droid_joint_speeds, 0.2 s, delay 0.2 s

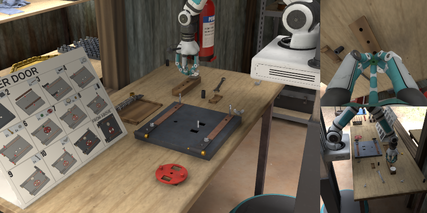R joints 4 34 113 0 32 78, 541 -36 89, 0 0 -100, 14 -99 0, 20, tips 0 -18 146, 16 -5 147, 10 15 147, -11 14 147, -17 -6 146. Torso joints 788. Base. Camera -212 1397 704, 48 -76 -44, -85 -52 -3

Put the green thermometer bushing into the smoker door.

[-0.52, -0.17, 0.26, 0.06, -0.09, -0.05, 0.97, 0.000, 0.000, 0.000, 0.000, 0.000, 0.000, 0.000, 0.000, 0.000, 0.000, 0.000, 0.000, 0.000, 0.000, 0.000, 0.000, 0.000, 0.000, 0.00]
